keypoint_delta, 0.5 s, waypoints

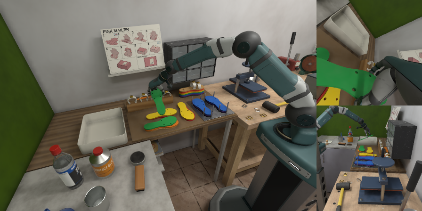R -43 469 881, 6 94 35, -98 0 18, 51, tips 15 1 125, 15 88 126, 7 45 62. Base. Camera 1581, -3 54 84, 100 6 0

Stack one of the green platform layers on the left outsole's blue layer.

R499501501486500503516500498t500511501i500490500m500500500 B470500507
